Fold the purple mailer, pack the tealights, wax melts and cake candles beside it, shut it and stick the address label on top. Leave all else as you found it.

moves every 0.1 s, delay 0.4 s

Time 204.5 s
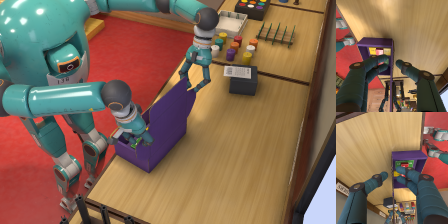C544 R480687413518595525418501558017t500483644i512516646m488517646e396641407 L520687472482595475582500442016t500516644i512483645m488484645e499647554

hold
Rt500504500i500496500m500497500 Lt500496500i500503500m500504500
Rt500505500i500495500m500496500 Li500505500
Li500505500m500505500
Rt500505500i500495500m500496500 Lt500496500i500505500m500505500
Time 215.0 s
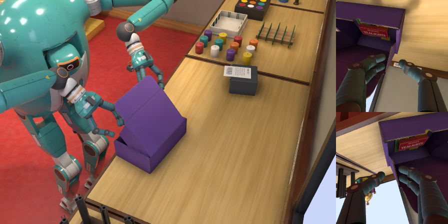C544 R457697437571566475550477583030t500476645i512523647m488523647e370638396 L489697486547566442561523576029t500524645i512478647m488477646e500650584

Re497517497
Re495527496
Re495531497
Re495531498
R500501501e496532499
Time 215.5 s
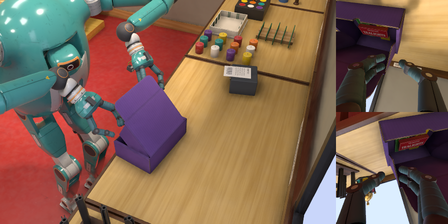C544 R457697437571566475551477583030t500476645i512523647m488523647e369641396 L489697486547566442561523576029t500524645i512478647m488477646e500650584

Re496534501
R500500500500500500500e496535503
Re497536504
Re498537506
Re499538509
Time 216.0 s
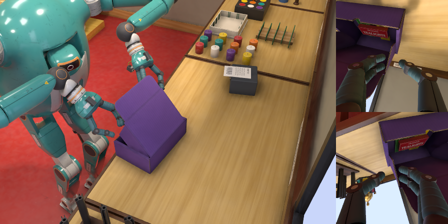C544 R457697437571566475550477583030t500476645i512523647m488523647e367658395 L489697486547566442561523576029t500524645i512478647m488477646e500650584

R500499500500500500500e500538512
Re501539514
Re502539517
Re503539520
Re504538523
